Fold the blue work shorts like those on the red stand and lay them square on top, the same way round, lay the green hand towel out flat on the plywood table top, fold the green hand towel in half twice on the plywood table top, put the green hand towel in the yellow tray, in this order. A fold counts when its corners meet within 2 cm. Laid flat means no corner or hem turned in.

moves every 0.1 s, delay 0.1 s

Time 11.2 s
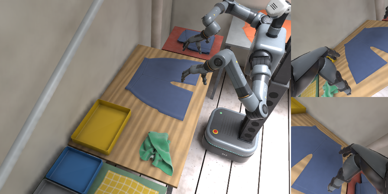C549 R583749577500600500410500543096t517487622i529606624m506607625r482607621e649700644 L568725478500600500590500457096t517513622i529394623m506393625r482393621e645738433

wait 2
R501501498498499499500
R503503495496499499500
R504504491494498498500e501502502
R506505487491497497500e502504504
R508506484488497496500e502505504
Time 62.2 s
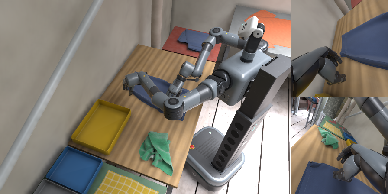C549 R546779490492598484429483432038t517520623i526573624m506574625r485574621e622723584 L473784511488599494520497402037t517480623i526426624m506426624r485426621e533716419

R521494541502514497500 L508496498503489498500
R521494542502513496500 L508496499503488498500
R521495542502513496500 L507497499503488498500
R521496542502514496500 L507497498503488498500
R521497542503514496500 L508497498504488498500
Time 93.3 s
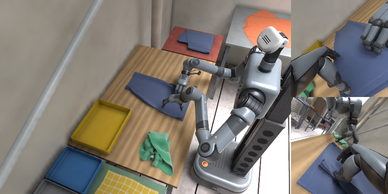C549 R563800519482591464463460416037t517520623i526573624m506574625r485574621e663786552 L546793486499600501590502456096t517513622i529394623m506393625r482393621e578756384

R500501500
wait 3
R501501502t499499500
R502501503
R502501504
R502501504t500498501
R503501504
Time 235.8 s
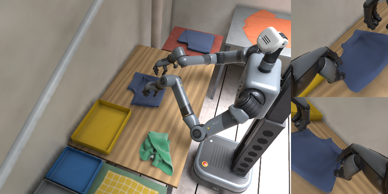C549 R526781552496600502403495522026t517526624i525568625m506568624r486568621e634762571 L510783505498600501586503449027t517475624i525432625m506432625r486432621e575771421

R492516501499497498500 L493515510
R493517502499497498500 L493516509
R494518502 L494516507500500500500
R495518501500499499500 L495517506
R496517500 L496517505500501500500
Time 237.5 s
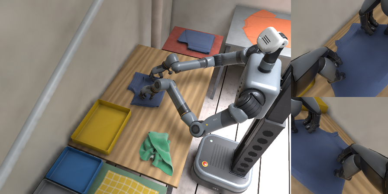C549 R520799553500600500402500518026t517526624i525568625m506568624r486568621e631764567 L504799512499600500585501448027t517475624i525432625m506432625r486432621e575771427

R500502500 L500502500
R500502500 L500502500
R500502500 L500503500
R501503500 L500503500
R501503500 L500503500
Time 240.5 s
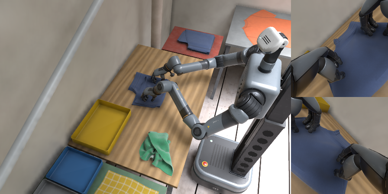C549 R524802551499600500402499518025t517527623i525568625m506569625r486568621e635767567 L508802511499600501585501448024t517472623i526431625m506432625r486432621e578774424

R512504496 L512504495i500502499m500500499
R511504496i500499500 L511504495i500502499
R510504496t500496501 L509504495t500504501i500502499
R508504497 L508504496
R507504497m500499500 L506504497m500499501
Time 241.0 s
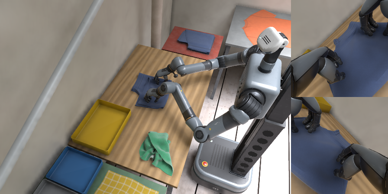C549 R529802549499600500402499518025t517527624i525568625m506569625r486568621e639769568 L514802508499600501585501448025t517474623i525432624m506432624r486432621e581776421

R506504498 L505504498
L504504498
R502504500
Rt500496500 Li500501501
hold
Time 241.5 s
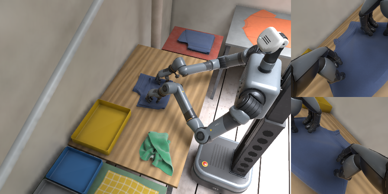C549 R531802548500600500402500517026t517526623i525568625m506568625r486568621e641770568 L516802507499600500585501448026t517474623i525432625m506432624r486432621e582777420

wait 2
Rt500496501
Lt500504501 B498500500
B496500500
Li500501499 B495500500
B494500500
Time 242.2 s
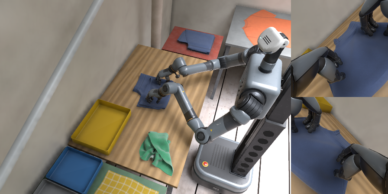C549 R532802548500600500402500517026t517525624i525568625m506568625r486568621e641770568 L517802507499600501585501448026t517475624i525432625m506432625r486432621e582777419

Rm500501500 B493500500
B491500500
B491500500
Ri500500499 Lt501503500 B490500500
B490500500
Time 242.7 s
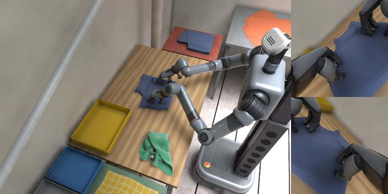C549 R536802546500600500402500517026t517525624i525568625m506568624r486568621e645770566 L521802505499600500585501448026t517475624i525432624m506432625r486432621e586777418

B489500500
Li500501500 B490500500
B490500500
Rt500502500i500501501r500496500 B490500500
Rt501506499i500499500m500499500 Lt500502501i500501500 B490500500
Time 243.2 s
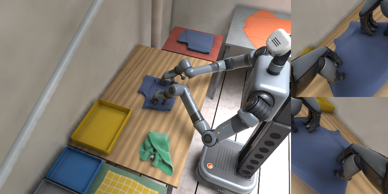C549 R541802544500600500402500517026t517526624i525568624m506568624r486568621e650770564 L526802503499600500585501448026t517475623i525432625m506432625r486432621e591777415

Rt501509498i500497499m500497499 B491500500
Rt501506499r500498500 Lm500500501 B493500500
Rt500501500i500499500m500498500r500498500 B494500500
Rt500497501 Lm500501500 B495500500
Rt500496501 B496500500
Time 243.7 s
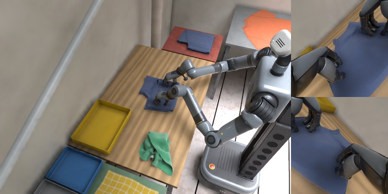C549 R545802542500600500402500517016t517534622i525568624m506566624r486563621e654770562 L529802501499600500586501448026t517474624i525432625m506431625r486432621e595777414

Rr500499500 Lt499504500
Rt500497501 B498500500
Rt500497501 B490500500
Rt500496501 B478500500
Ri500500501 B469500501
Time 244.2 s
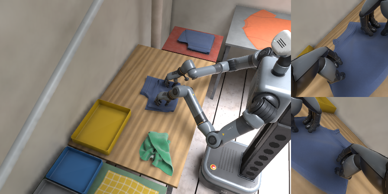C549 R547802541500600500402500517018t517533622i525568624m506566624r486562621e657770561 L532802500499600500586501448025t517474623i525432625m506432625r486432621e598777413

B471500501
Rr500499500 Lt500504501 B483500500
Lm500500499
Lt500502501
Rt500499500
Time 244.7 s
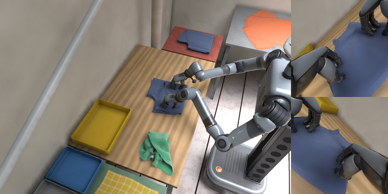C549 R557802536500600500402500517020t517529623i525566625m506565624r486561621e667770557 L542802496499600500586501448028t516478624i525434624m506433624r486432621e608777408

L500504499t500498500i500498501
Lt500497500i500497501m500499501
Ri500501500 Li500497501m500499501
Lt501497500
Lt501496499i500497501
Li500496501
R499501501 L499501501t501496499
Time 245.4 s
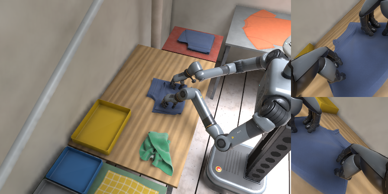C549 R557802537500600500402500517020t517529623i525566624m506565624r486561621e667770557 L542802496499600500585501448027t517476624i525433625m506432624r486432621e608777408

Li500496500
Lt500497499
L499502500
hold
R499502501 Lt500499500
hold
R503502499 L503502499i500499500
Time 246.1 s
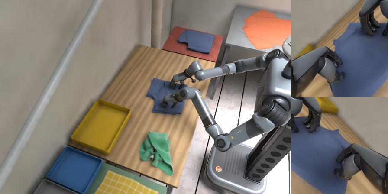C549 R557802537500600500402500517021t517529623i525566624m506565624r486561621e667770557 L542802496499600500585501448025t517473623i526431625m506432624r486432621e607777408

R507503497 L507503497
R514503495 L513503494t500501500
R521503492 L519503492i500501500
R528503489 L526503489t500503501
R533503486 L530504487i500502500
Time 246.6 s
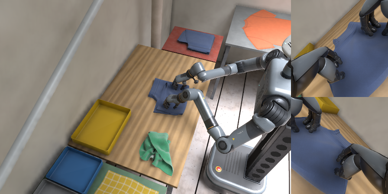C549 R562802534500600500402500518020t517530623i525568625m506566624r486561621e671772557 L547802494499600501585501448025t517472623i526430625m506431625r486432621e611779405

R535503486 L532504486t500503501i500502500
R535504486 L533504486i500502500
R535504486 L533504486t500504501i500502500
R535503486 L533504486i500502500
R535504485 L533504486t500504501i500502500m500501500
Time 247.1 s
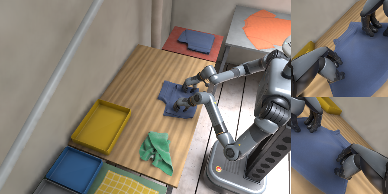C549 R580802527499600500402499517020t517531623i525568625m506566624r486561621e685776558 L563802487499600501586502448025t517473623i526431625m506431625r486432621e621783396

R535504485 L532504486t501504501i500502500
R532504487 L529504488t501505501
R526504489 L524505490
R519504493 L518505492t501504500
R513504495 L512504494
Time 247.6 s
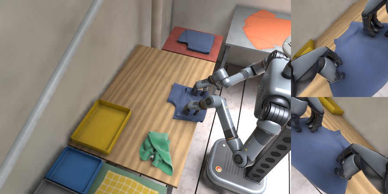C549 R596802519499600500402499517019t517531623i525568625m506566624r486561621e697778557 L578802480499600501586502448025t517474624i525432625m506433624r486432621e631785388

R507504497 L506504497
Li500501499
hold
Lm500499501
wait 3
Lt500503501i500500501
Lm500498500
hold
L501504499
